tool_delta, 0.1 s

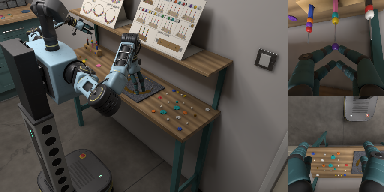R -56 635 974, 0 100 0, -67 0 74, 112, tips 19 -66 131, 19 66 131, -19 66 131, -19 -66 131. L -416 718 1889, 75 55 36, -44 0 90, 9, tips 19 11 131, 19 -14 131, -19 -7 129, -19 8 129. Base. Camera 1706, 0 58 81, 100 -1 0

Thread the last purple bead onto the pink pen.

R500500500m500500500r500500500 L503500502500500500491t500496499i502506498m500501500r500500499 B500500500
